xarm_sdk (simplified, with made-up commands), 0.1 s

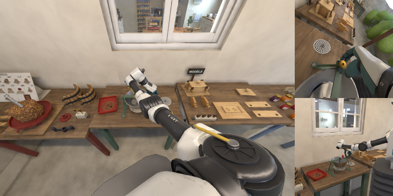R 550 -352 186, 0 0 -100, -65 -76 0, 25, tips 15 27 125, 25 67 126, 6 68 125, -10 42 56, -22 42 50. Base. Head -29 47. Camera 62 -40 760, 60 -33 -73, -48 -87 0
arm.set_servo_cartesian([549.9, -351.5, 186.1, 179.8, -0.2, -40.3])
arm.set_gripper_position(220)
arm.move_thumb(14.7, 27.5, 124.6)
arm.move_index(24.5, 67.0, 126.3)
arm.move_middle(5.9, 67.7, 124.9)
arm.move_ring(-10.1, 42.3, 55.8)
arm.move_little(-22.0, 41.7, 50.4)
base.move(0.0, 0.0, 0.0)
head.move(-29.0, 46.6)

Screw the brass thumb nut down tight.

arm.set_servo_cartesian([550.5, -351.3, 185.6, 179.8, -0.1, -34.8])
arm.set_gripper_position(312)
arm.move_thumb(14.7, 20.5, 123.6)
arm.move_index(24.5, 75.0, 125.3)
arm.move_middle(5.9, 75.7, 124.8)
arm.move_ring(-10.1, 41.3, 57.8)
arm.move_little(-21.3, 40.8, 51.2)
